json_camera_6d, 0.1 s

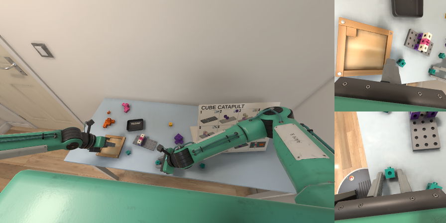R -44 282 662, -56 42 72, 24 -75 62, 32. L -302 185 665, 42 36 83, 91 -14 -40, 0. Base. Head 6 50. Camera 1485, 0 -64 -77
{"right": {"position": [-0.044, 0.282, 0.662], "rotation": [-0.797, -0.514, -0.317, 0.235, -0.748, 0.621], "gripper": 0.032}, "left": {"position": [-0.302, 0.185, 0.665], "rotation": [0.027, -0.922, 0.386, 0.905, -0.141, -0.401], "gripper": 0.000}, "base": [0.000, 0.000, 0.000], "head": [0.110, 0.873]}

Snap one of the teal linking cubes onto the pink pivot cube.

{"right": {"position": [-0.044, 0.282, 0.662], "rotation": [-0.797, -0.514, -0.316, 0.235, -0.748, 0.621], "gripper": 0.000}, "left": {"position": [-0.303, 0.185, 0.666], "rotation": [0.027, -0.922, 0.386, 0.905, -0.142, -0.401], "gripper": 0.000}, "base": [0.000, 0.000, 0.000], "head": [0.110, 0.873]}
